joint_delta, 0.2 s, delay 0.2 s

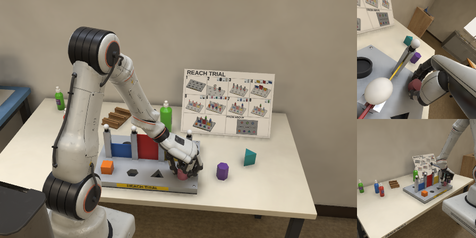R joints 5 20 130 -81 44 121, 515 -162 817, 2 0 -100, 22 -98 1, 32, tips 21 38 176, 34 90 178, 8 93 177, -14 60 79, -31 59 72. Torso joints 505. Base. Camera -462 -430 1736, 80 24 -56, 30 -95 2

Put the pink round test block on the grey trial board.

R501502501496498505503t500499500i500501500m500502500r500500500l501500500 B500500500
